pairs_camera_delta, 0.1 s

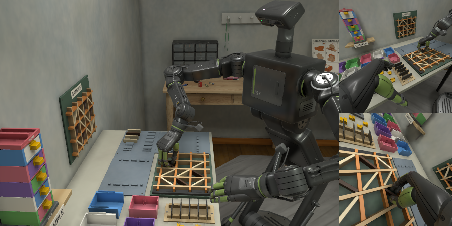R 0 210 1309, 1 91 41, -75 28 -60, 12, tips 15 32 124, 24 60 125, 6 60 125, -10 37 62, -21 41 52. L 192 243 931, -2 58 82, 97 21 -13, 96, tips 15 12 123, 21 -106 124, 4 -106 125, -13 -107 122, -28 -104 102. Base. Camera 731, -2 -92 -38

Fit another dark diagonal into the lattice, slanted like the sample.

R: position x=-1 y=-14 z=-5 rotation rx=+0.2 ry=+0.0 rz=+0.0 grip=+3 thumb thumb_x=+0 thumb_y=+0 thumb_z=+0 index index_x=+0 index_y=+2 index_z=+0 middle middle_x=+0 middle_y=+2 middle_z=+0 ring ring_x=+0 ring_y=+0 ring_z=+0 little little_x=+0 little_y=-1 little_z=+2 | L: position x=+0 y=+0 z=+0
